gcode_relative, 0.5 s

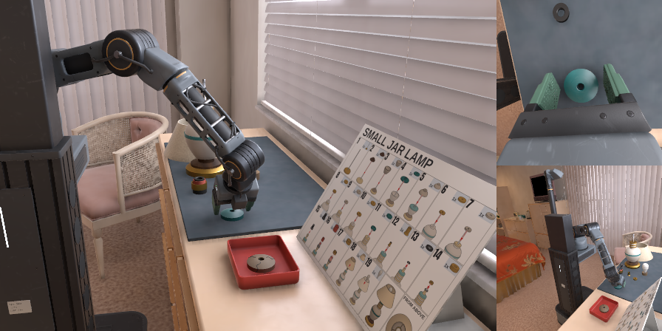R -91 -483 39, 59 6 -81, 11 -99 0, 71. Base. Camera -1107 -350 498, 93 -16 -33, -17 -99 0

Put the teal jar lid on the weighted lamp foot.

G91 G1 X0.3 Y-0.4 Z-5.8 A0.0 B0.0 C0.0 S49.9
